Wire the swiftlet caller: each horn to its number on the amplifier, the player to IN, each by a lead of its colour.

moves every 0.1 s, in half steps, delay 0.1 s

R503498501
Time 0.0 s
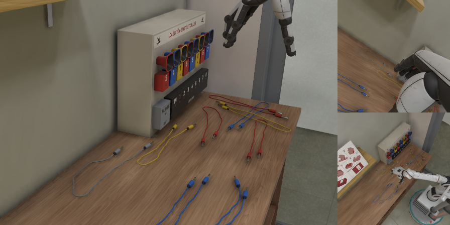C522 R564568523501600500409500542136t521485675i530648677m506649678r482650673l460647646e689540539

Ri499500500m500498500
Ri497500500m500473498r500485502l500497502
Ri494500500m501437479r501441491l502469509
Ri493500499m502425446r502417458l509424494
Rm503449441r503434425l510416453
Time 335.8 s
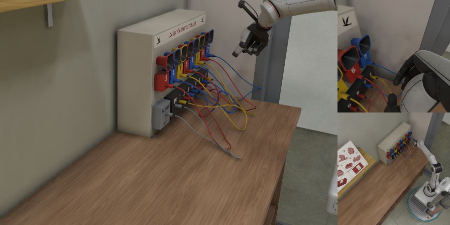C522 R580619691451587510533507594011t524543654i525590657m509562605r486557592l470556582e665542566

R582492443
R580492444l501499501
R578494445
R568494452
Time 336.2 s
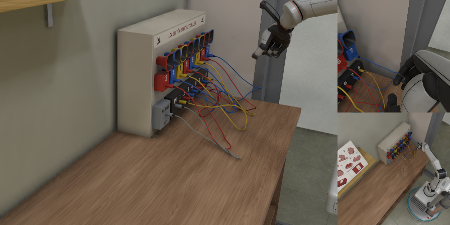C522 R598617679451587510533507594011t524543654i525590657m509562605r486557594l470556584e675540550

R553496463
R532498478
R512500492
R502500499
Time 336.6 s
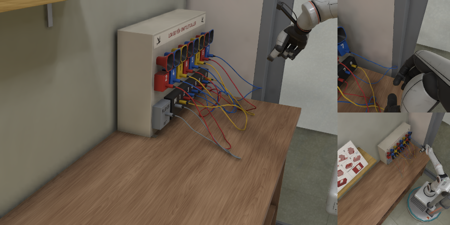C522 R608616672451587510533508594011t524543654i525590657m509562605r486557594l470555584e679541542

hold
hold
hold
R500500500
hold
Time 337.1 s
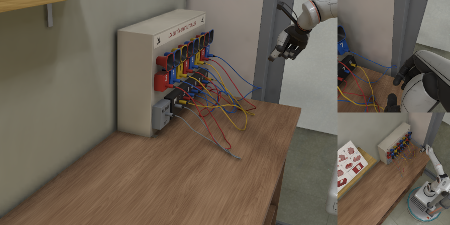C522 R608617672452587509533508594011t524543654i525590657m509562605r486557594l470555584e679541543

R501500502
hold
R500500500
hold
hold
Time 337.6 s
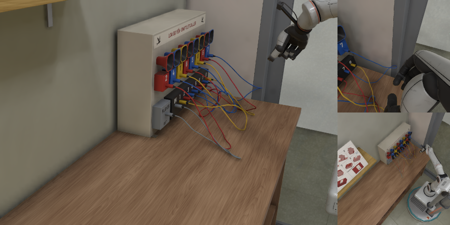C522 R608617672452587509533508594011t524543654i525590657m509562605r486557594l470555584e679541543

hold
hold
hold
hold
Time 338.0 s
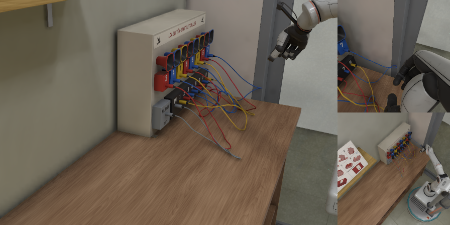C522 R608617672452587509533508594011t524543654i525590657m509562605r486557594l470555584e679541543

hold
hold
hold
hold
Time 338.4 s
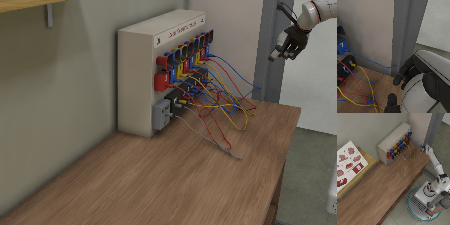C522 R608617672452587509533508594011t524543654i525590657m509562605r486557594l470555584e679541543

done
